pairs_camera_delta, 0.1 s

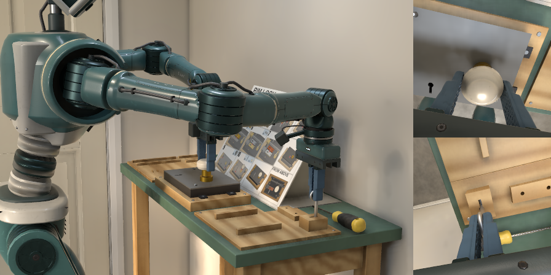R 245 128 1404, 0 98 20, -39 -19 90, 5. L -1 70 1646, -1 98 19, 38 18 -91, 51. Base. Camera 477, 0 -98 -20

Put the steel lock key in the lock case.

R: rotation rx=+0.1 ry=-0.1 rz=+0.0 grip=-5 | L: position x=+0 y=+6 z=+1 grip=-9 | base forward=+0 left=+0 turn_left=+0.0
